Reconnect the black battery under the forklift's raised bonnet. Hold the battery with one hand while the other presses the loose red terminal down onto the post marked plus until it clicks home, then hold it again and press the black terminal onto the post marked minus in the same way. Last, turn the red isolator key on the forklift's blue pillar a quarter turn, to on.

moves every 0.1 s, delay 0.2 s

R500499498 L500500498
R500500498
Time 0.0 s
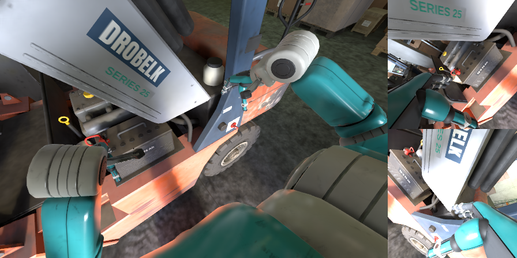C553 R525567325500600500443501582063t510492581i514569582m503570583r492570580l481569568e573552279 L456579285500600500556500417063t510508581i514431582m503430583r492430580l481431568e456580233 E466553

R500503498e499504501 L500503498e501503501
R500506498e498509501 L499506498e502507501
R499509498e498512502 L499509499e503511502
R499512498e498515502 L500512499e503514502
R500515498e499518501 L500516498e502517502
R500518498e499521501 L500519498e502520502
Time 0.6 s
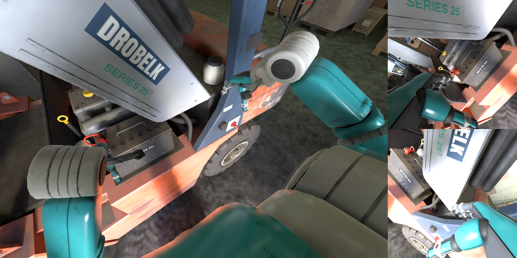C553 R525568325500600499443501582063t510492581i514569582m503570583r492570580l481569568e573553279 L456579285500600500556500417063t510508581i514431582m503430583r492430580l481431568e456580233 E466553

R500521498e498524501 L500522498e503522501
R500524499e498525500 L500524499e503523499
R500526499e498525499 L499525499e503523498
R500524498e498524500 L499524498e502522499
R500520498e499522501 L500521498e502521501
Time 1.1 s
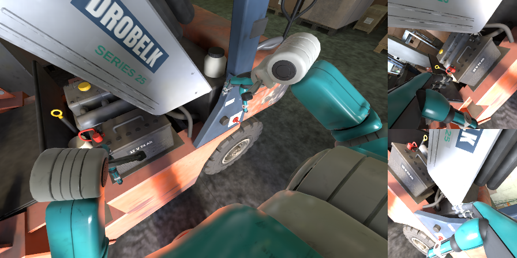C553 R526568324500600499443501582063t510492581i514569582m503570583r492570580l481569568e573555278 L456580284500600500556500417063t510508581i514431582m503430583r492430580l481431568e458581232 E466553

R500519498e499521502 L500519498e502521502
R500519498e499521502 L500519498e503521503
R500521498e499523501 L500522499e504522501
R499521498e498522501 L500521499e503521502
R499520498e499522501 L499520498e503521501
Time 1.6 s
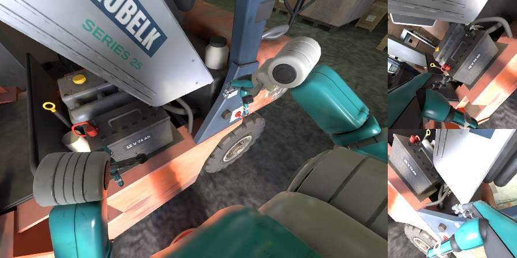C553 R526569323500600499443501582063t510492581i514569582m503570583r492570580l481569568e573556277 L457580283500600500556500417063t510508581i514431582m503430583r492430580l481431568e460582231 E466553

R500519498e499521502 L499520498e503521502
R500520499e499522501 L500521498e503522502
R500520499e499522502 L500520499e503521503
R500521498e498522501 L500521499e503521502
R500521498e499522501 L500521499e503521502
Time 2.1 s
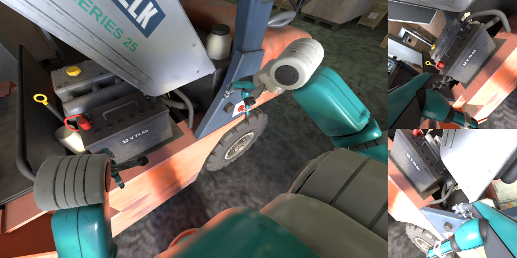C553 R527569322500600499443501582063t510492581i514569582m503570583r492570580l481569568e573557276 L457581282500600500556500417063t510508581i514431582m503430583r492430580l481431568e462582230 E466553

R500520498e499522502 L500520498e502521502
R500520498e498522501 L500521498e503522502
R500520498e498522502 L500521499e503522502
R500522499e498523501 L500522499e503522502
R500521499e498522502 L499521498e503522502
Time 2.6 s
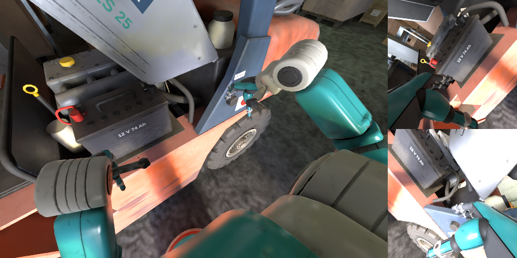C553 R528569321500600499443501582063t510492581i514569582m503570583r492570580l481569568e573558275 L458580281500600500556500417063t510508581i514431582m503430583r492430580l481431568e465583229 E466553

R500521498e499522501 L499521498e503522502
R499520498e499522502 L500520498e503521503
R500521498e498523502 L500521499e503522502
R500522499e498523501 L500522499e503522501
R500520499e498522502 L500521499e502521502
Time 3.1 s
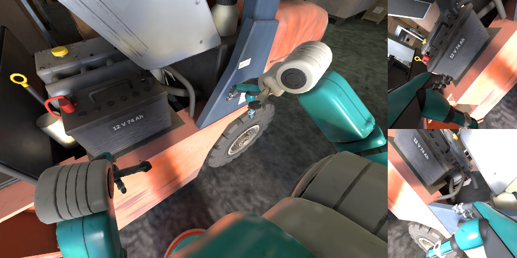C553 R529569320500600499443501582063t510492581i514569582m503570583r492570580l481569568e573559273 L459580280500600500556500417063t510508581i514431582m503430583r492430580l481431568e467583228 E466553

R500520498e499521502 L500520498e502521502
R500521498e499522501 L500521498e502521502
R500520498e498522502 L500521499e503521502
R500519499e498522502 L499520499e503521503
R500521499e498522502 L499521499e502521502
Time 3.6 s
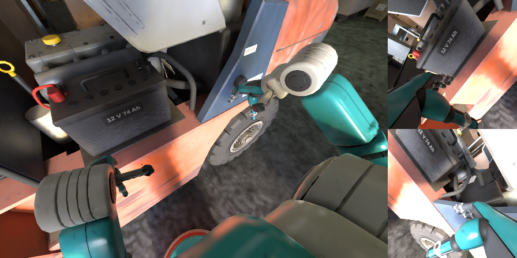C553 R530569318500600499443501582063t510492581i514569582m503570583r492570580l481569568e574559272 L460580278500600500556500417063t510508581i514431582m503430583r492430580l481431568e470583227 E466553

R500520499e498522502 L500520499e502521503
R500521498e498522501 L500521498e503521502
R500520498e498522502 L500520498e502521502
R500520498e498522502 L500520499e502521503
R500520499e498522502 L500520499e502521503
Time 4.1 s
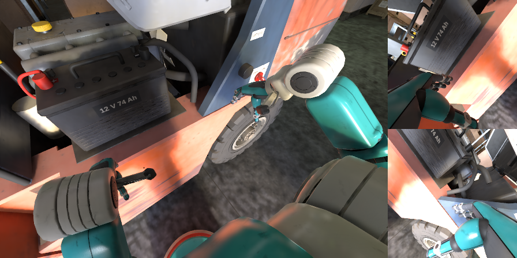C553 R531569316500600499443501582063t510492581i514569582m503570583r492570580l481569568e574560270 L461580277500600500556500417063t510508581i514431582m503430583r492430580l481431568e472583226 E466553

R500520499e498522502 L500520499e502521502
R500518498e498521502 L500519499e502520503
R500516498e499520503 L500518499e501520505
R500513499e499517505 L500515499499500499500e500518506
R500509499e499513504 L499512499e499513505
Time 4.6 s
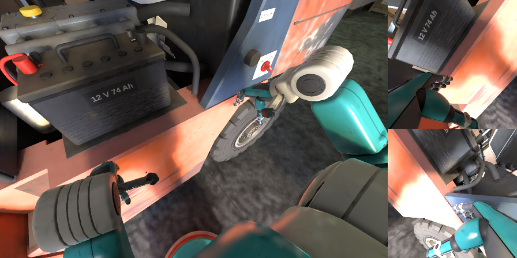C553 R532568314500600499443501582063t510492581i514569582m503570583r492570580l481569568e574561268 L463579275500600500556500417063t510508581i514431582m503430583r492430580l481431568e475583225 E466553

R500506499e499508502 L499508499e500507501
R500503498e499504501 L500504498e500503500
hold
L500501499
hold
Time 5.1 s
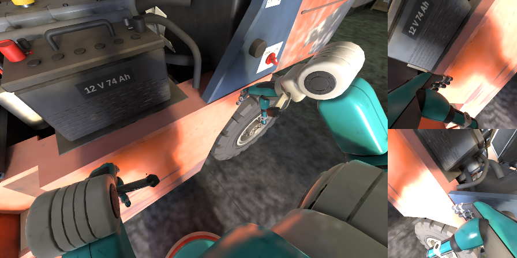C553 R533566313500600500443501582063t510492581i514569582m503570583r492570580l481569568e575561268 L463578273501600499556499417063t510508581i514431582m503430583r492430580l481431568e476583225 E466553

hold
hold
E504490
E515465
E529432
E541406
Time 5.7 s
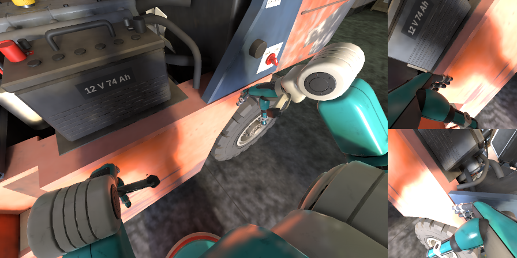C552 R534567313500600499444501583063t510492581i514569582m503570583r492570580l481569568e575561268 L464579274501600499556498417063t510508581i514431582m503430583r492430580l481431568e476583225 E466552

E545398
E540410
E526439
hold
hold
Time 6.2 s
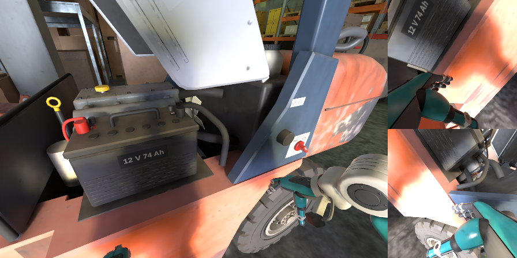C527 R549576300500600499461501592063t510492581i514569582m503570583r492570580l481569568e581571248 L473589275501600499539498408063t510508581i514431582m503430583r492430580l481431568e475593225 E477526

hold
hold
hold
hold
R498498501500501503500 L497497501501498499500
R495497504500502506500 L494493503503496497500
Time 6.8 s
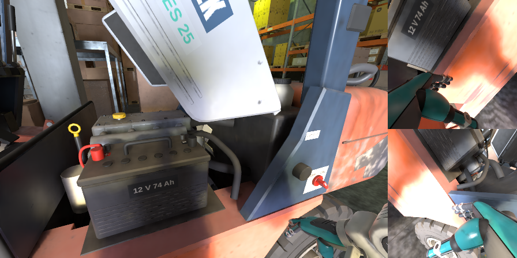C520 R552579298500600499465501594063t510492581i514569582m503570583r492570580l481569568e581573244 L475591276501600498535498406063t510508581i514431582m503430583r492430580l481431568e475596226 E480520

R492495508500503510500 L490487506507494495500
R490494512501505514500 L486483508509492494500e495496512
R489493513501506517500 L483480509510490493500e492495515
R489493513500505518500 L482479510511489493500e492494516
R488494514500505518500 L483478511511489493500e492494516
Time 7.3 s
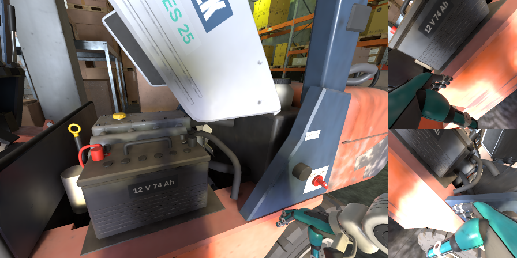C520 R548577302483598500471495596063t510492581i514569582m503570583r492570580l481569568e581574246 L470585280508599509544505411063t510508581i514431582m503430583r492430580l481431568e474595229 E480520

R488494514500506518500 L483478511511489492500e489493517
R488493514500506518500 L483478511511488492500e485493516
R488493514501506518500 L483479510511488492500e482493515
R488493513501506518500 L483479510511489492500e481492513
R488494513500506517500 L483479511511489493500e480491512
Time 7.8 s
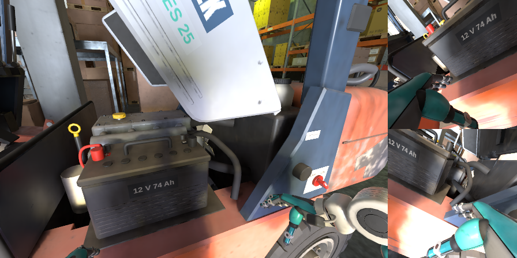C520 R541574310451587503485488598063t510492581i514569582m503570583r492570580l481569568e578576251 L461574287517593532564514424063t510508581i514431582m503430583r492430580l481431568e469591238 E480520

R488494514500506517500 L483478511511489493500e480491511
R488494514500505518500 L483479510511489492500e480490510
R487494513501505518500 L483479510511489492500e480490508
R487494513501506518500 L483479511511489493500e480489508
R488494513500506518500 L483478511512489493500e481488507
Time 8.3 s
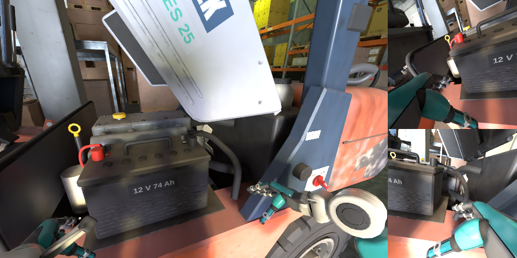C520 R534570319426566510500485599063t510492581i514569582m503570583r492570580l481569568e573580254 L453562294521582554580517442063t510508581i514431582m503430583r492430580l481431568e458586244 E480520

R488494513500506518500 L484479511512489492500e482488506
R487494513500506518500 L484480512511489492500e483487505
R487494513500506518500 L485482514511489492500e485487505
R487495514500506517500 L488485518511488492500e488488505
R487495514501506517500 L492489523511489492500e491488506
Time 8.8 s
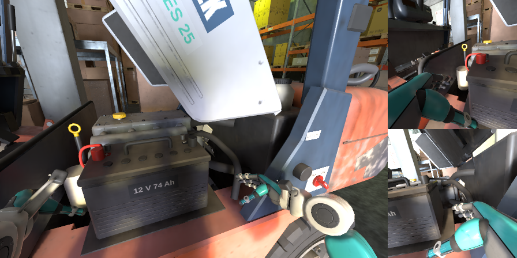C520 R527567327410538519516488598063t510492581i514569582m503570583r492570580l481569568e564586258 L444551301518566573592515464063t510508581i514431582m503430583r492430580l481431568e448580248 E480520

R487494513501506518500 L494492528511489493500e494488507
R487494513500505518500 L496494530511489493500e496486508
R486494512500505517500 L497494529511489493500e497485509
R487495511500505516500 L497495526510490493500e499484509
R490496509500504512500 L497496519508493494500e501487508
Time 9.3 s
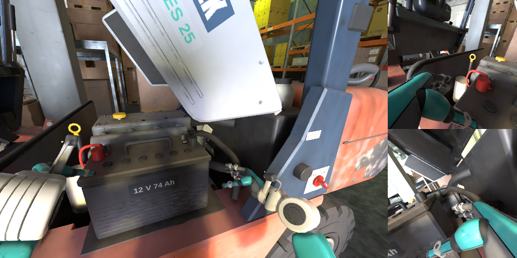C520 R520563335405507529529495596063t510492581i514569582m503570583r492570580l481569568e553590261 L440546316509547588599506486063t510508581i514431582m503430583r492430580l481431568e444573251 E480520

R494497505500503508500 L498497512505495496500e501491505
R497498501
L500499500
R500499499
hold
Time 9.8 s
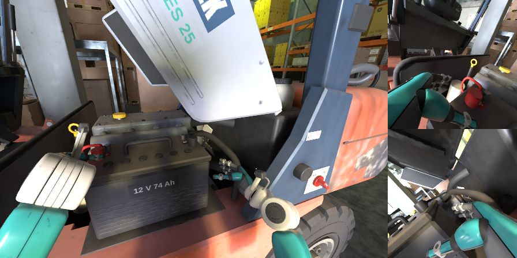C520 R516561339406492534534500594063t510492581i514569582m503570583r492570580l481569568e544591263 L439544324503538592600500496063t510508581i514431582m503430583r492430580l481431568e443567254 E480520

hold
hold
R500499498 L499499498501500500500
R500498497 L499499497
hold
L499499498
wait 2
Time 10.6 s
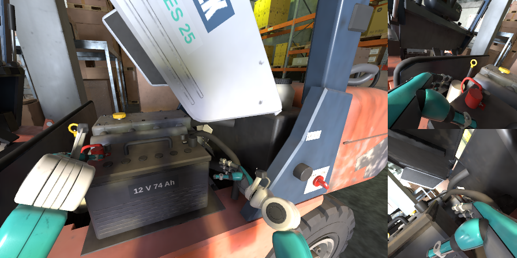C520 R517561338406492534534500594063t510492581i514569582m503570583r492570580l481569568e545591263 L439544324503537593600500496063t510508581i514431582m503430583r492430580l481431568e443567254 E480520

R490498502501502501500t500505501i500495501m500495500r500495500l500497502
R481496504501503502500
R480495505t500506500i500494500m500495500r500495500l500496502e486498507
R484496504500501501500t500504500i500496500m500495500r500495500l500496502e494497507
R491498502t500504500i500496500m500495500r500495500e498498505
Rt500505500i500496500m500495500r500495500l500497501
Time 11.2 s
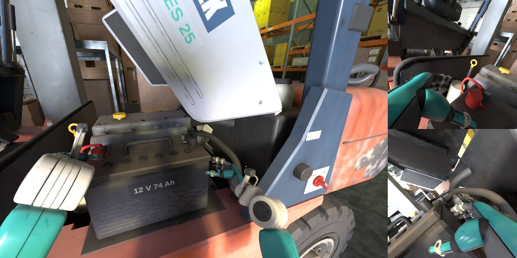C520 R511560340407490536537500593057t510498582i514564583m503565583r492565580l481565569e540591264 L439544324503537593600500496063t510508581i514431582m503430583r492430580l481431568e443567254 E480520

Rt500505500i500496500m500495500r500495500l501496501
Rt500504500i500496500m500495500r500495500l500496501
Rt500505500i500496500m500495500r500495500l500493501
R500499498i500496500m500495500r500495500l500493500
Rt500504500i500496500m500495500r500495500
